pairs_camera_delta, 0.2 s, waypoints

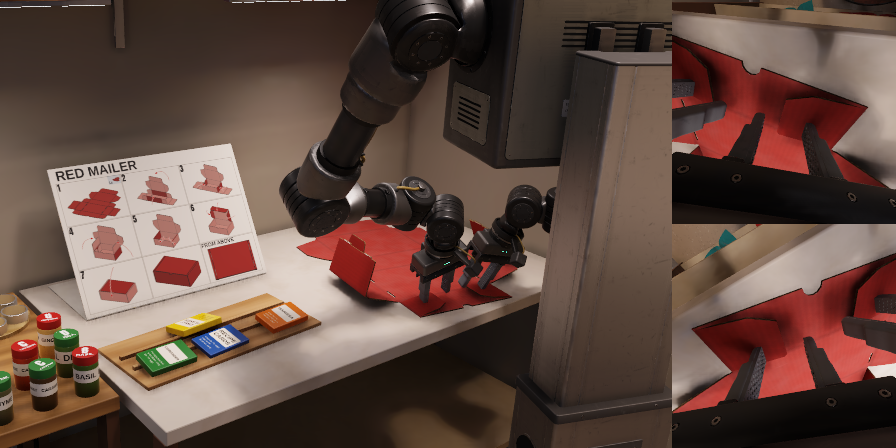R 297 124 1788, -41 77 49, -84 -10 -54, 46. L 207 140 1734, -1 72 69, -86 35 -38, 45. Base. Camera 741, 5 -94 -34

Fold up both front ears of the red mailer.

R: position x=+0 y=+3 z=+1 rotation rx=-0.3 ry=+0.0 rz=+0.0 grip=+1 | L: position x=-2 y=+3 z=+2 rotation rx=+0.1 ry=+0.1 rz=+0.2 grip=+1 | base forward=+0 left=+0 turn_left=+0.0
